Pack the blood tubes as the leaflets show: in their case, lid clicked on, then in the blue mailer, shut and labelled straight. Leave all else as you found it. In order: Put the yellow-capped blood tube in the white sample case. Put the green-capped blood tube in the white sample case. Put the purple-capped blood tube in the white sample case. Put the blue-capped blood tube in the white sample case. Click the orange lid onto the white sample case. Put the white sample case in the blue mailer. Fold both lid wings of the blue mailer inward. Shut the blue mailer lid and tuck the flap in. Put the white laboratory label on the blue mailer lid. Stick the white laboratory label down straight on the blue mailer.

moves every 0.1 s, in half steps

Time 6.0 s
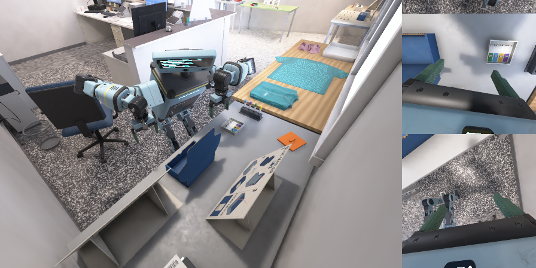C545 R422684432500600500422500438110e351618459 L526664458500600500578500562110e569623520

hold
E508499
E530498
E561496
E593495
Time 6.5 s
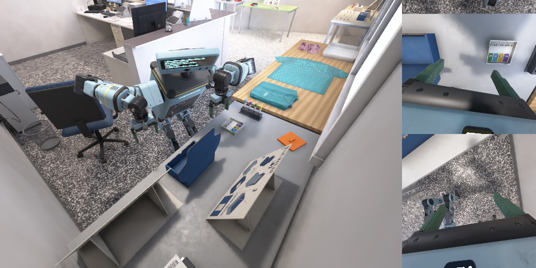C545 R422684432500600500422500438110e351618459 L525664458500600500578500562110e569623520

E620493
E638492
E646491
E642491
E627492
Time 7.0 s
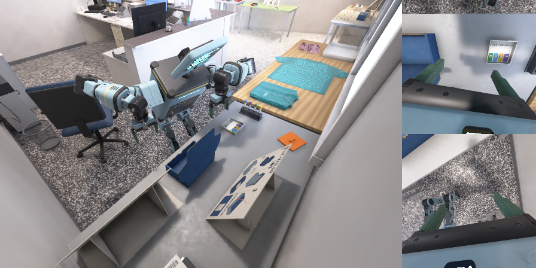C545 R422684432500600500422500438110e351618459 L526664458500600500578500562110e569623520

E601494
E567496
hold
hold
hold
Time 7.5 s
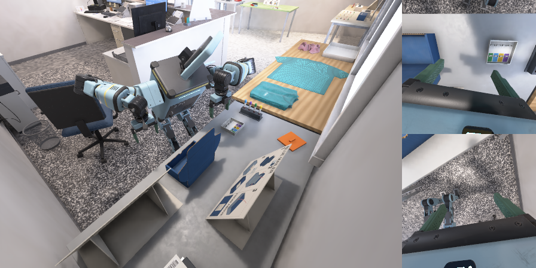C545 R422684432500600500422500438110e351618459 L526664458500600500578500562110e569623520

hold
hold
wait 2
L483504513505476532500
L465504524510452564500
L464496527513442575500
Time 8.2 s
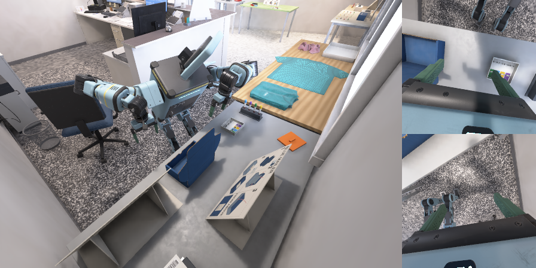C545 R422684432500600500422500438110e351618459 L521664461470595501559518579110e575629523

L467484522517440574500e560558550
L472470518524440572500e552554552
L479460514529442573500e547552555
L493452510533444572500
L504444505537446573500
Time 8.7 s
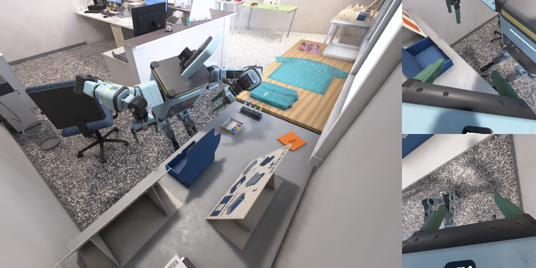C545 R422684432500600500422500438110e351619459 L516654465419557488494512599110e589643537

L513440501541448572500
L524440495545450571500e526534561
L535440492547452570500
L547442489547454570500
L562448485547456570500
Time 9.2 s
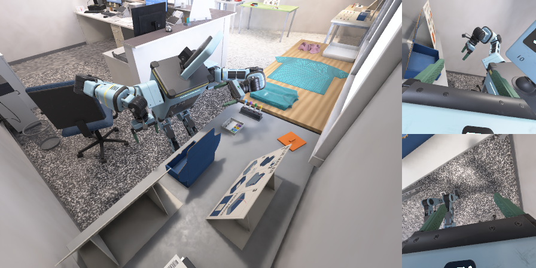C545 R422684432500600500422500438110e351618459 L525638463409508460461454580110e596653554

L578456480545456571500
L597468477538450568500
L620480475532440564500
L645496476523428552500
L665508483515418539500
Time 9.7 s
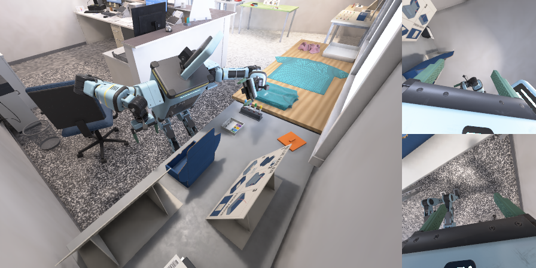C545 R422684432500600500422500438110e351618459 L558632457450482415467413538110e598660575

L674510497511412530500
L672506512511412530500
L650504522511424545500e492484540
L622512526510438564500
L588526523509454576500
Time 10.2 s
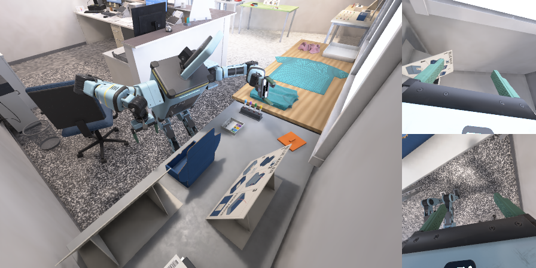C545 R422684432500600500422500438110e351618459 L598636461524489403496401510110e596657589

L558532521507464585500
L535540519504468588500
L520546519504470588500
L506552521506470590500
Re500502500 L492554525508468589500e503484481
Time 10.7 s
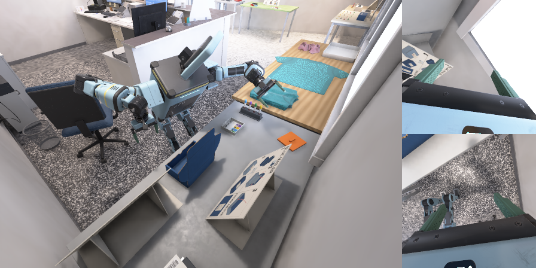C545 R422684432500600500422500438110e351618459 L605648467545527415570431516110e596656586

L475556530512464586500e504482476
Re501498502 L460556536517460582500e503480472
L445554547523456581500e502474468
L431548559530454577500
L417536573537450571500
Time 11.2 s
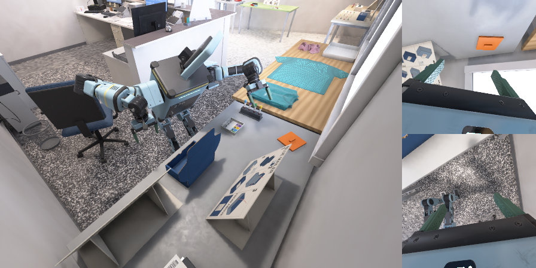C545 R422684432500600500422500438110e352618460 L590662480536575444589490544110e597650579

L414526580540450561500
L446512553529470536500
L482504518
hold
L499500498500500500500
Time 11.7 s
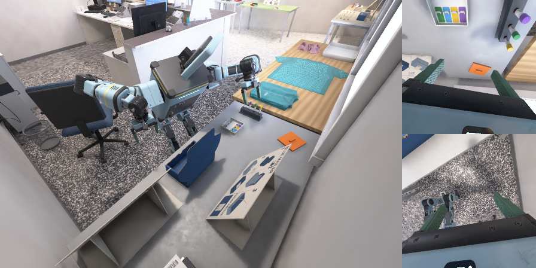C545 R422684432500600500422500438110e352618460 L581665490526589463581501559110e597646574

hold
hold
hold
R500494500 L500494500
R500484500e495494497 L500482500e500498494
R500474500e494484493 L500472500e501494489
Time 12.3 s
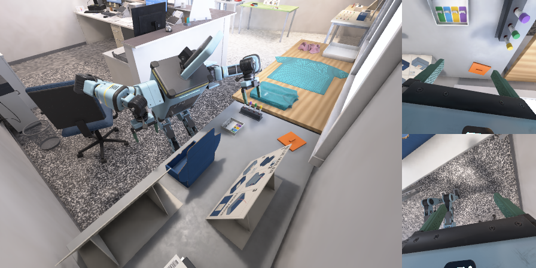C545 R422682432500600500422500438110e351618460 L581663490526589463581501559110e597646573

R500464500e495474495 L500464500e499486490
R500456500e496470499 L500456500e499480488
R500454500e496470499 L500452500e499478488
R500458500499500498500e496470499 L500458500e498476492
R500460500e496468499 L500458500e497472497
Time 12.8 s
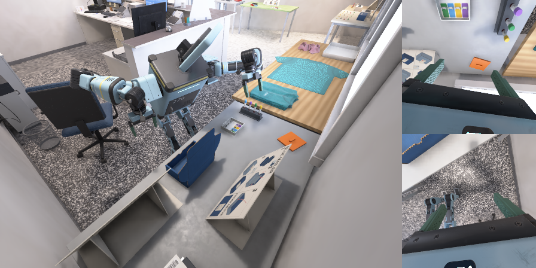C545 R422671432500600500422500438110e350610459 L581651490526589463581501559110e596640570

R500460500e497466497 L500458500498500499500e497470497
R500458500e499464496 L500458500e497468497
R500456500e499462496 L500458500e497466497
R500456500e497462497 L500456500e495464495
R500456500e498462499 L500456500e495462497
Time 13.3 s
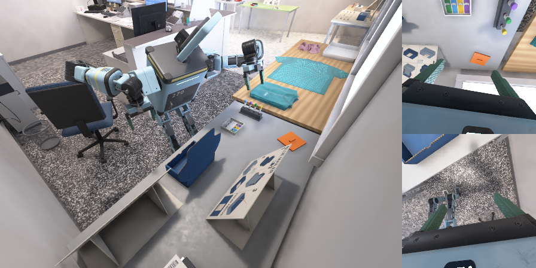C545 R422658432501600500422500438110e349600458 L581639490526589462581501559110e595631569

R500460500498500501500e498464499 L500458500e495464497
R500464500e497466497 L500462500e496466499
R500462500e497464497 L500460500e494466500
R500462500e498462499 L498460501e494464502
R500464500e496464499 L499464502e493466504
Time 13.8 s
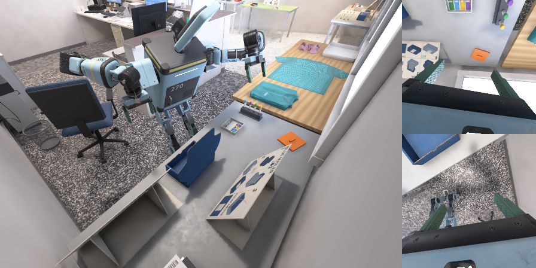C545 R422647432500600499422499438110e349589458 L580627490526589462581501559110e594621568

R499464502e496466499 L501464502e492468502
R500464500499500498500e496464499 L500462500e490466503
R500464500e497460497 L500462500e489464505
R500458500e499454498 L500460500e487462504
R500462500e501454498 L499464498e485464504
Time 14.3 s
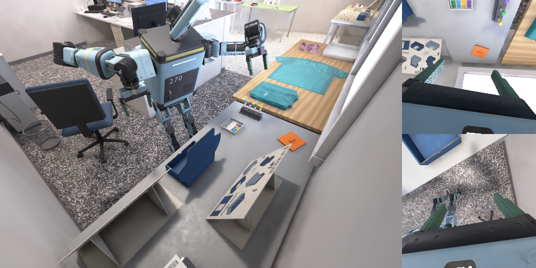C545 R422637432501600498422500438110e348578457 L580616490526589462581501559110e591611569

R500470500501502502500e503454497 L499472498e483468507
R500480500e505456496 L501482498e484476509
R500492500502500501500e505472496 L501496498502500501500e488494501
R501500498 L503506497e495506495
Le501510496
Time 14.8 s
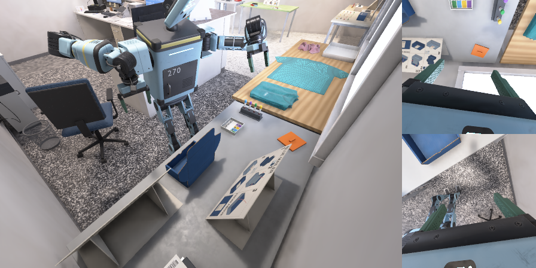C545 R422632432500600500421500438110e350569456 L581613489526589463581501559110e587607570

hold
hold
R499498502500500500500
B500501498
B503505491
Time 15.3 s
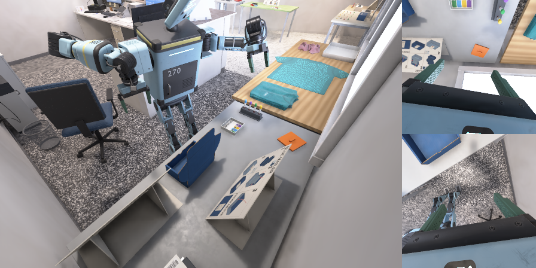C545 R422633432500600500421500438110e350570456 L581613489526589463581501559110e588607570

B507511478
B511517464
B515523453
R504498499 B518528444
B520531437
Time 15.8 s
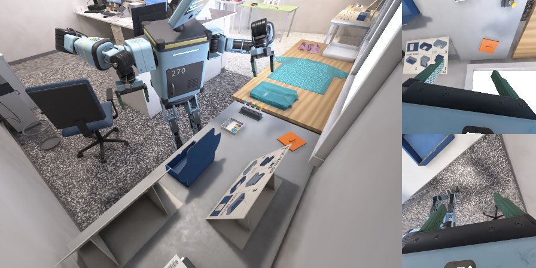C545 R417633438500600500413500450110e349570473 L583613472520589460589501547110e602607550

B520532434
B520531435
B520530438
B518527444
B515523452
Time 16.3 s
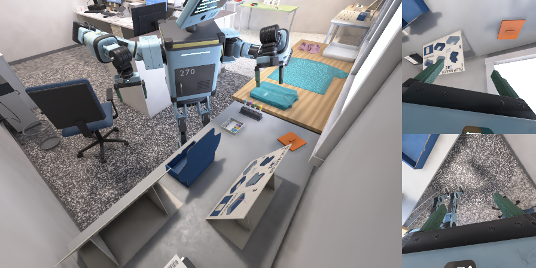C545 R412632450500600500404500473110e354570500 L581613443510589456597501524110e618607515

B511518463
B507511476
B503505490
hold
hold
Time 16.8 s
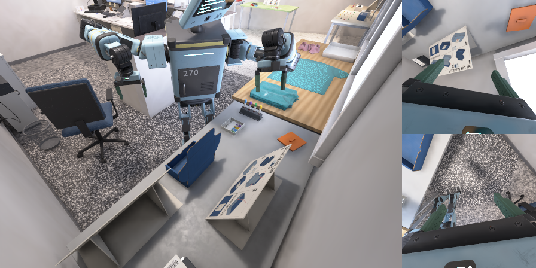C545 R411632454500600500402500480110e357570509 L579613433506589456599501516110e621607502

hold
hold
hold
hold
hold
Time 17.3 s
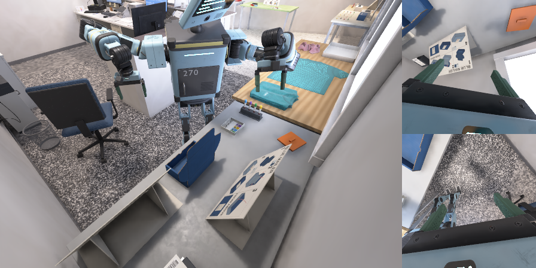C545 R411632454500600500402500480110e357570509 L579613434507589455599501516110e621607503

L499536523513506493460e512490516
L498574548525512488460e521480532
L496596561532518484460e520484531
L494608565538524482460e510488520
L497616565542526481460e504504507
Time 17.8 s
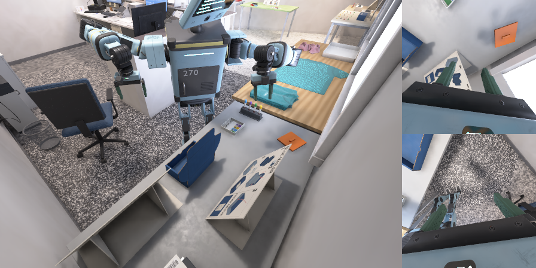C545 R411632454500600500402500480110e357570509 L578637448515597479599485498052e625604508

L503612565542524481470e499508499
L510614567546522482500e496510493
L518608567549520482500e492506488
L527606570553516484500e489504483
L534602572557512485500e485502478
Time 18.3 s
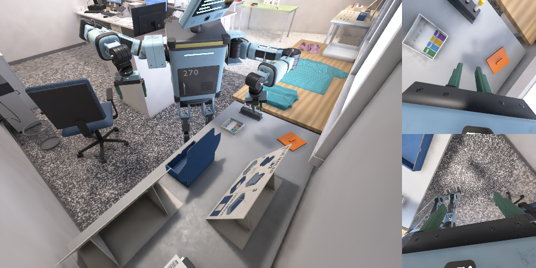C545 R411632454500600500402500480110e357570509 L583668467531593520592476470030e624606506

L539596575560508488500e483504472
L545586578563504491500e483518475
L549578588567498493500e485536481
L549566591567494496500e485536484
L544554587559494500500e490538493
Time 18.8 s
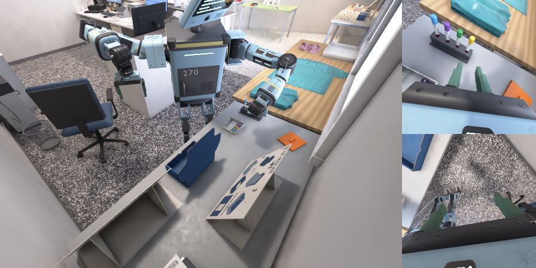C545 R411632454500600500402500480110e357570509 L594688488536566566591490460030e619612500

L536540575545496502500e498540504
L521520546525498501500e501524504
hold
hold
hold
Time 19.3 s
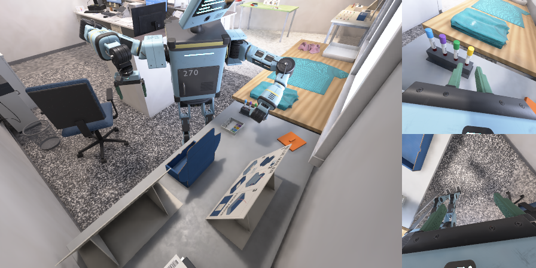C545 R411632454500600500402500480110e357570509 L600693498534550580592500460030e619618501

L500500500500500500500
hold
L502512511
L510530532
L515538543
L515534543
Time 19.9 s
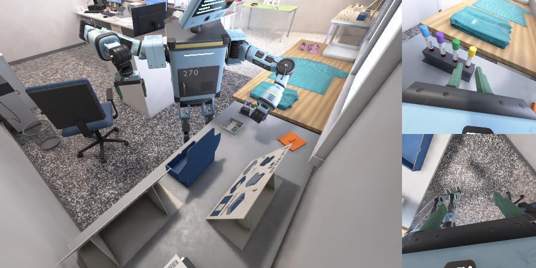C545 R411632454500600500402500480110e357570509 L602699504534550580592500460030e621620504

L513528537
L511522530
L508514520
hold
hold
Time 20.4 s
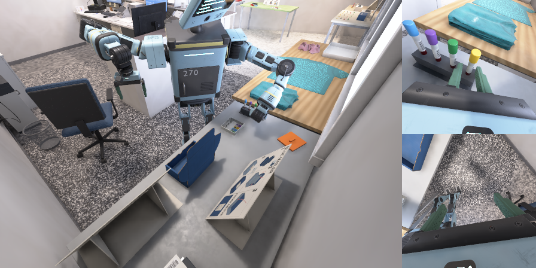C545 R411632454500600500402500480110e357570509 L604704511534550580592500460030e623622507

L500500500500500500470
hold
hold
hold
hold
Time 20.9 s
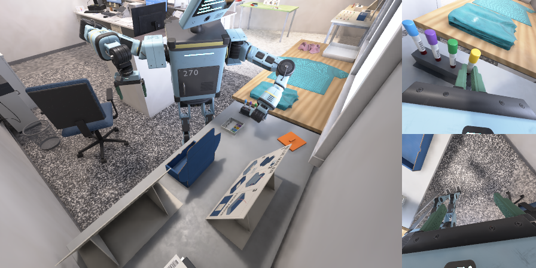C545 R411632454500600500402500480110e357570509 L604704511534550579592500460011e623622507

hold
L500476500
L500452500
L497440497500502506500
L493436493501504516500e516460520
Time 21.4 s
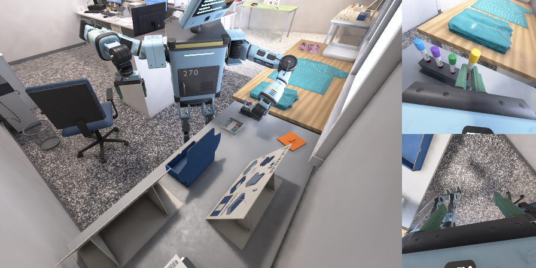C545 R411632454500600500402500480110e357570509 L604694511534552579591503459011e625618510

L480448472498512540500e512462516
L465464453493522561500
L456478446490532572500
L451484447486540576500
L448494458481546574500
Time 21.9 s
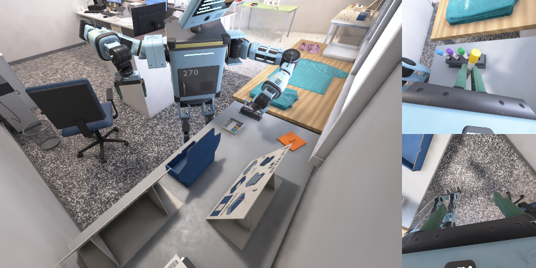C545 R411632454500600500402500480110e357570509 L594686499518571568565543438011e628611514

L446502468478550574500e510494520
L443510476479552571500e509500519
L440516482477552570500e508510520
L433526486477554570500e506514516
L424534488474554570500
